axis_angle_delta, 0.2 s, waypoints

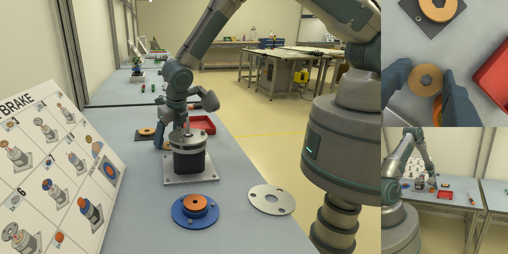R 635 82 17, 12 -26 -96, -65 -75 12, 62. Base. Camera 437 813 376, 18 -91 -38, -98 -19 0

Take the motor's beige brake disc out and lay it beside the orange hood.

position: 0.0 0.0 0.0; rotation: -0.67 0.72 -0.15 0.1; gripper: 7.3
base: 0.0 0.0 0.0
